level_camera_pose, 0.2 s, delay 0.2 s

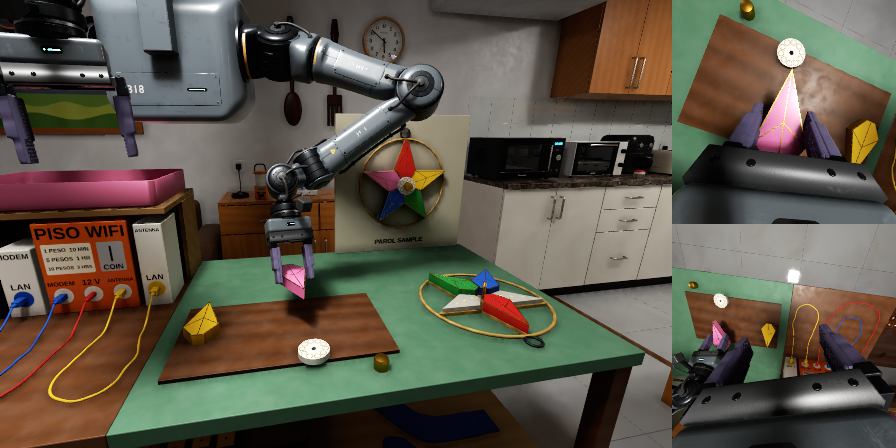R -316 18 408, 6 100 -2, -88 5 -48, 94. L -88 288 624, 15 89 -43, -92 -3 -39, 57. Base. Camera 396, 0 27 96, 100 0 0
R421505352506600498412505452094 L478572406515589457408497461057 B500500500

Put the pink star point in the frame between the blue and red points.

R421505352506600498412504452094 L509568409529588462420501440054
